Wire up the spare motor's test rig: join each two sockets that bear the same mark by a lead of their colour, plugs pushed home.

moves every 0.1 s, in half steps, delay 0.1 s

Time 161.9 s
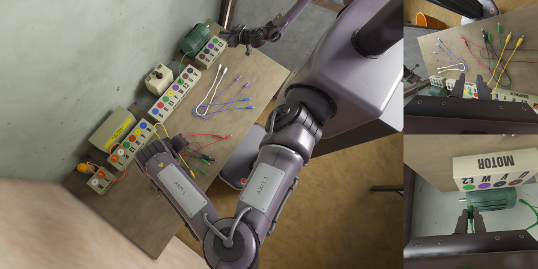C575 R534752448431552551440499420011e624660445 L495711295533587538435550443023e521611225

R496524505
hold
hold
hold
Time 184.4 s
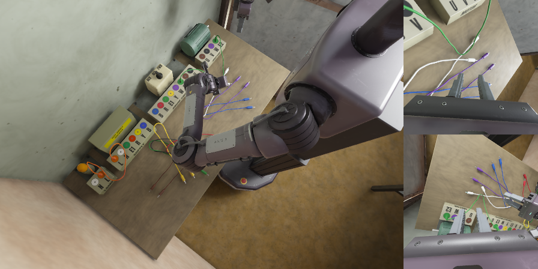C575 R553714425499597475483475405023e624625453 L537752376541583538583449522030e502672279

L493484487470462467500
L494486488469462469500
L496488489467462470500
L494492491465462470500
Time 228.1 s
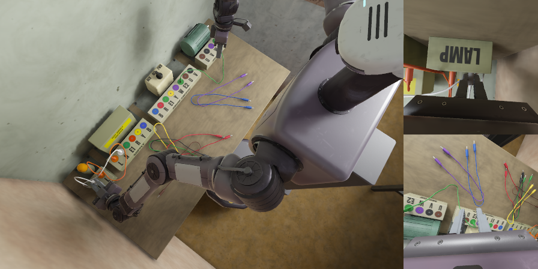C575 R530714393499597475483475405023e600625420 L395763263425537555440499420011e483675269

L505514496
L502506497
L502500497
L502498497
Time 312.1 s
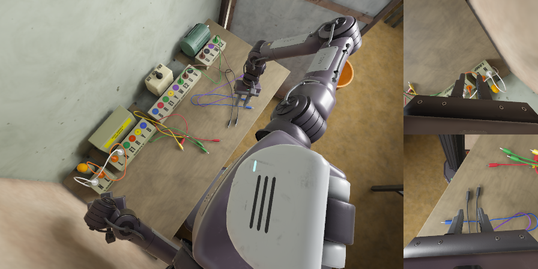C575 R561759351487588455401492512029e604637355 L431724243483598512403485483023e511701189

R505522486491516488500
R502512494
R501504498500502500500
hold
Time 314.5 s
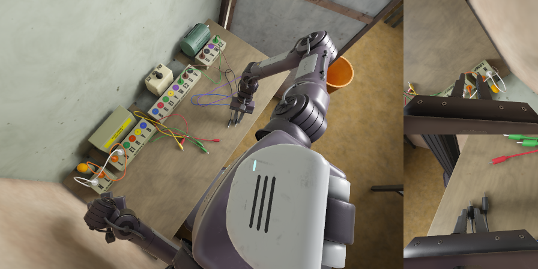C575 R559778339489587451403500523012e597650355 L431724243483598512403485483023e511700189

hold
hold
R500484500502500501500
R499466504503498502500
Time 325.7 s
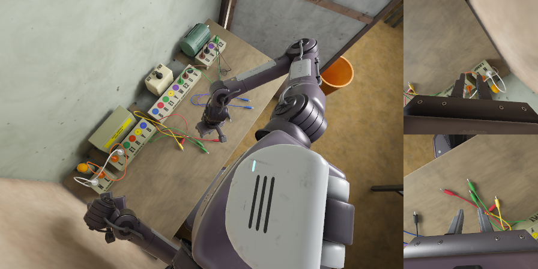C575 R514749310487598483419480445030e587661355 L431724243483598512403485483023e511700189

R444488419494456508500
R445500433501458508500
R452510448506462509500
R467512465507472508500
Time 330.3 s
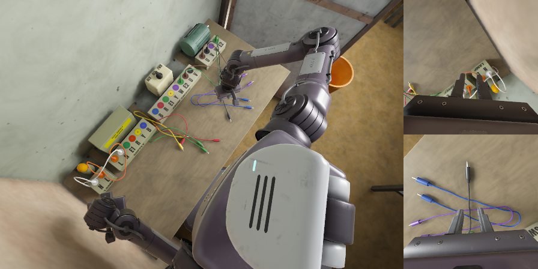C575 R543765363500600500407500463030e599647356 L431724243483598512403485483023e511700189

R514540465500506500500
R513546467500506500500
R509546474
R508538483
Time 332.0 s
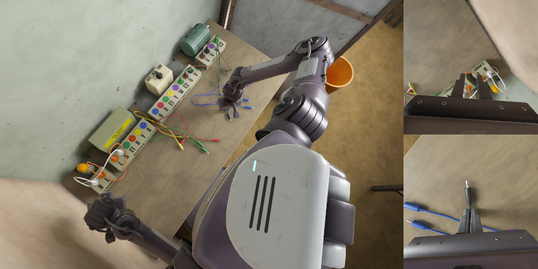C575 R546779355500600500406500467003e597654354 L431724243483598512403485483023e511700189

R507492500
R517482501
R536482502
R552488504
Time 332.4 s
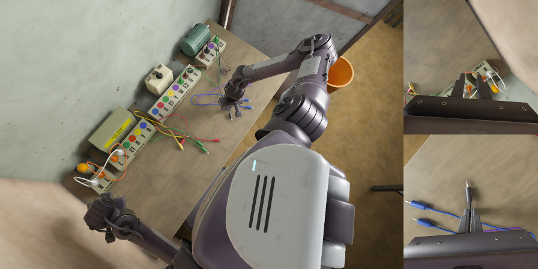C575 R550775356500600500406500467003e600650354 L431724243483598512403485483023e511700189

R561498506
R558506507
R544514506
R526518502500500500517
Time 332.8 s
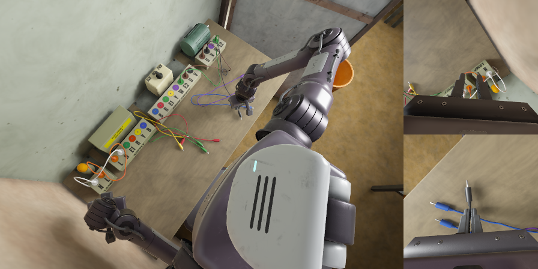C575 R562776358500600500406500467003e604644354 L431724243483598512403485483023e511700189

R511512498
R503504500
hold
hold
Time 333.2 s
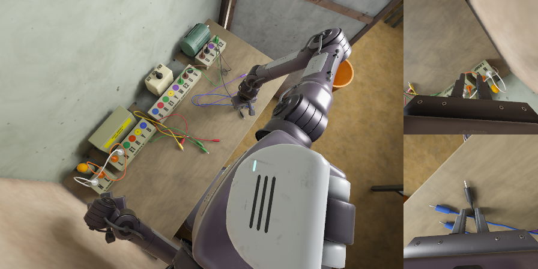C575 R563778358500600500406500467020e604645353 L431724243483598512403485483023e511700189

hold
R500500497
R500488497
R501472498501502498503
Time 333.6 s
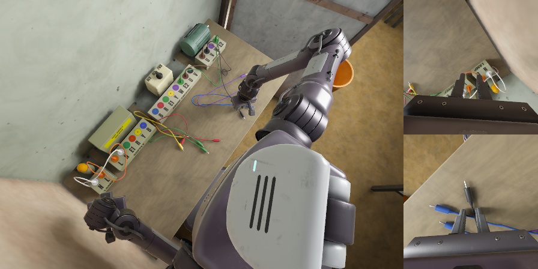C575 R563777358500600500406500467020e604644354 L431724243483598512403485483023e511700189

R501450498
R500434497500500500510
R501428498
R501432498
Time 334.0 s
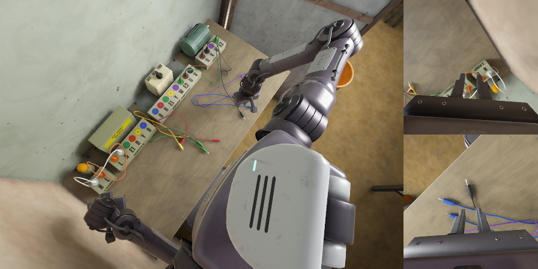C575 R563763358500600500405500467030e607633354 L431724243483598512403485483023e511700189

R501446498
R500464497
R500484497
hold
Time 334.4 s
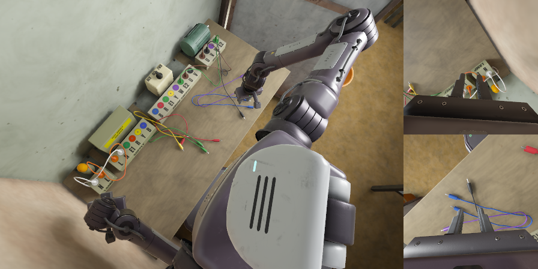C575 R563754358500600500405500467030e608625353 L431724243483598512403485483023e511700189

hold
R500506497494496498500
R500512497486492492500
R497522498475488486500
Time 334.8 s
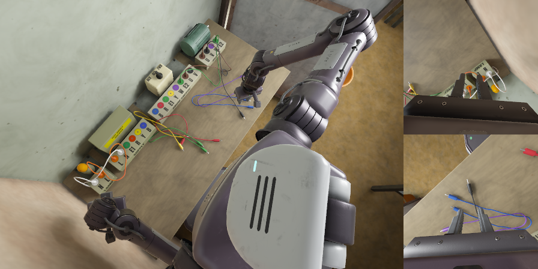C575 R563755358503600495407501465030e608628353 L431724243483598512403485483023e511700189

R495530496466484482500
R494530495462482481500
R494526495462484484500e439584514
R494520495470488487500
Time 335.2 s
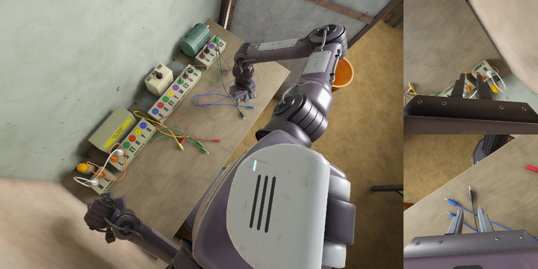C575 R562761357518593469412501453030e598647356 L431724243483598512403485483023e511700189

R496512495479492491500
hold
R502502497498498499500
R501502498
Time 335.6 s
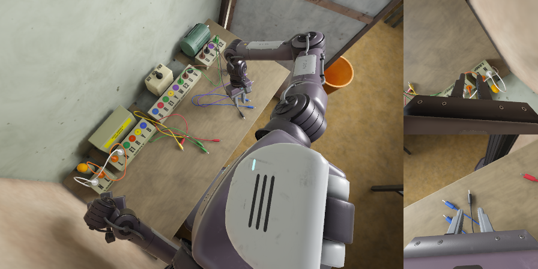C575 R561763357523589461414500449030e592653357 L431724243483598512403485483023e511700189

hold
R501502498
R504508491
R511516483
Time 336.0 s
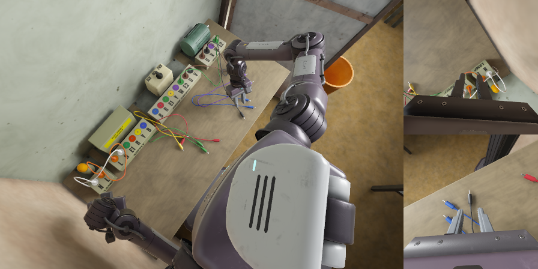C575 R561764356523589461414500449030e592653356 L431724243483598512403485483023e511700189

R516530472
R520540467
R519546469
R515546474
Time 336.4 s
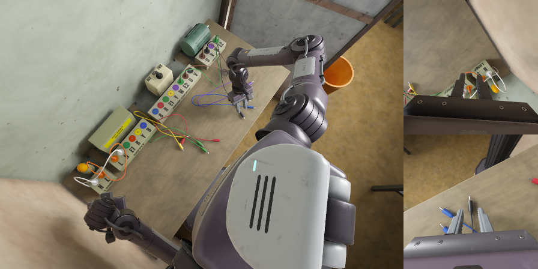C575 R565772350523589461414500449030e593656355 L431724243483598512403485483023e511700189

R508536483
R503526492
R501514496
hold
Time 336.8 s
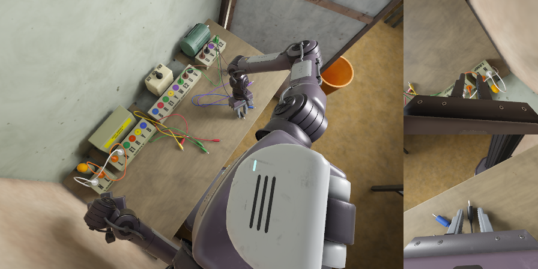C575 R566777348523589461414500449030e592659354 L431724243483598512403485483023e511700189

hold
R500500500500500500470
hold
R501502498
hold
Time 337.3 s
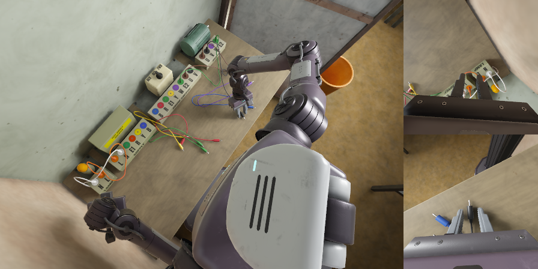C575 R566777349523589461414500449024e592659354 L431724243483598512403485483023e511700189

hold
hold
hold
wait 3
R498484499502500501500
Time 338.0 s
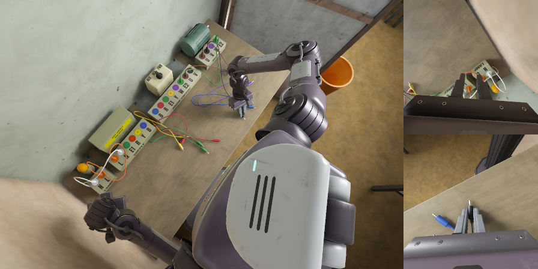C575 R566777348523589461414500449011e592659354 L431724243483598512403485483023e511700189

R497466500503500502500
R490446507508498509500
R478430516514496518500
R465428529524494528500
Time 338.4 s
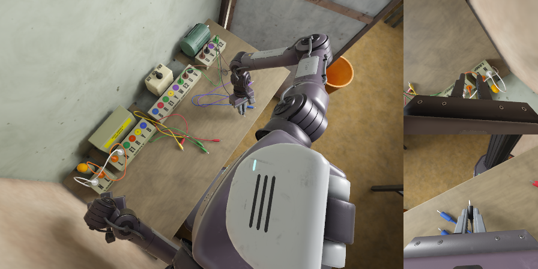C575 R564766351517593467415497447011e599648355 L431724243483598512403485483023e511700189

R452436539531492539500
R443446545534490541500
R439456547537490541500
R437466550538490542500
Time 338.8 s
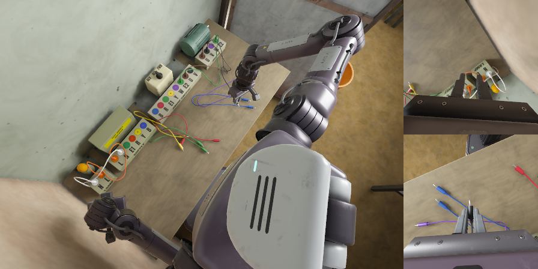C575 R551753361490599493421487439011e607629354 L431724243483598512403485483023e511700189

R437472553540490540500
R433476557542490540500
R432482559544490538500
R430486562543490536500
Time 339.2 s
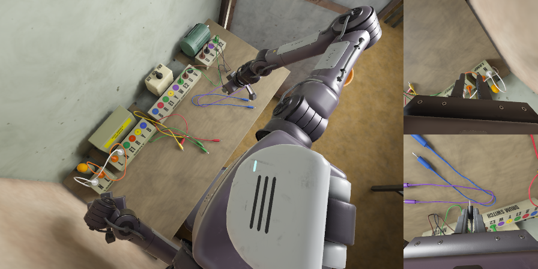C575 R537747373461590520431486429011e609624353 L431724243483598512403485483023e511700189

R426488564543490536500
R422494566543492533500
R418500571540494530500
R414508573538494526500
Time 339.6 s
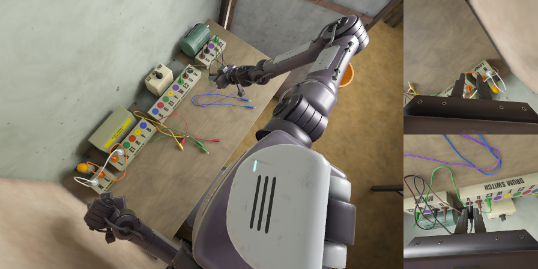C575 R519745388439567542439492422011e606637354 L431724243483598512403485483023e511700189

R411516570535496524500e457598500
R422530559527498518500
R436542547517498511500
R461546528508500506500
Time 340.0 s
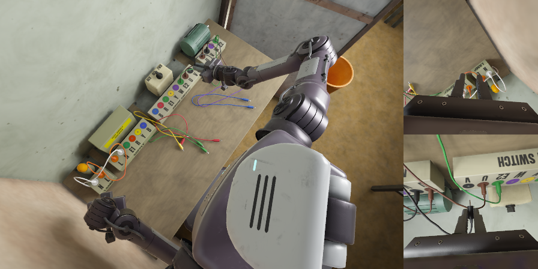C575 R502750402429549551441500419011e596658353 L431724243483598512403485483023e511700189

R479538511503500502500
R493522502
R498508499
hold
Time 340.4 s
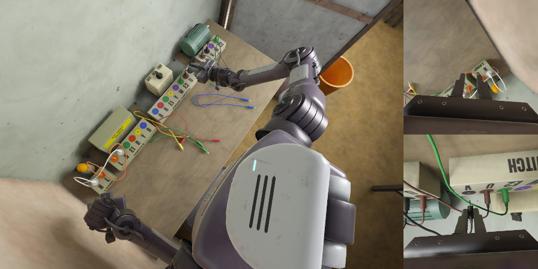C575 R499755403429547552441500419011e592663351 L431724243483598512403485483023e511700189

hold
R501510498502500501500
R500516500
R503516500502500501500
R501514498
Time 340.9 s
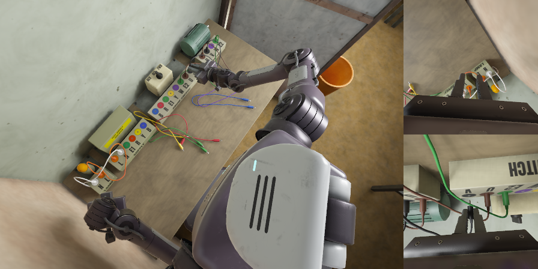C575 R499758404428546552441500419011e591666350 L431724243483598512403485483023e511700189

R501514498
R501514498
R501516498
R502518497
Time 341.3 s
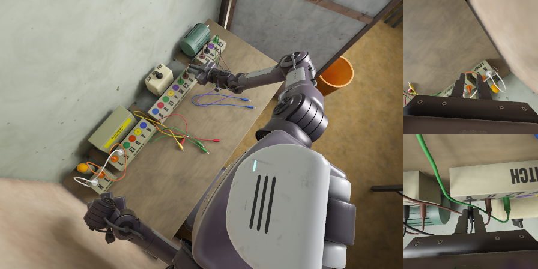C575 R499760404428546552441500419011e589668349 L431724243483598512403485483023e511700189

R502518497
R504520495
R505524496498500499500
R505528496
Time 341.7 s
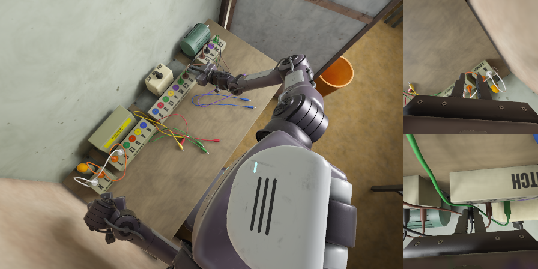C575 R499762404428544553441500419011e588671348 L431724243483598512403485483023e511700189

hold
hold
R502514497
R502506497
